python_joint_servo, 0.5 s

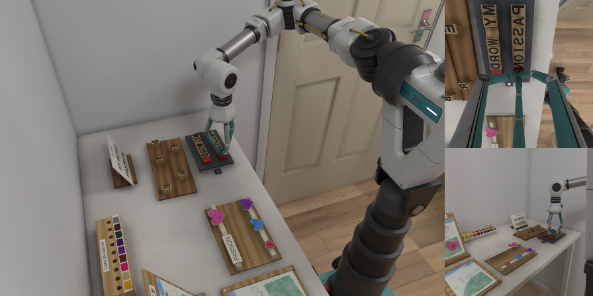R joints 58 87 -72 112 -98 76 54, 371 -411 51, 0 -1 -100, -89 47 0, 1, tips 0 -7 200, 6 4 200, -6 3 200. Torso joints 367. Base. Camera 655 490 892, -23 -72 -66, -95 30 0
arm.servo_j([1.014, 1.519, -1.261, 1.959, -1.715, 1.334, 0.939])
arm.gripper.move(0.001)
arm.move_thumb(0.000, -0.007, 0.200)
arm.move_index(0.006, 0.004, 0.200)
arm.move_middle(-0.006, 0.003, 0.200)
torso.move(0.367)
base.move(0.000, 0.000, 0.000)

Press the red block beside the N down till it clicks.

arm.servo_j([1.080, 1.551, -1.180, 1.997, -1.643, 1.464, 0.932])
arm.gripper.move(0.046)
arm.move_thumb(0.000, -0.031, 0.200)
arm.move_index(0.027, 0.016, 0.200)
arm.move_middle(-0.027, 0.015, 0.200)
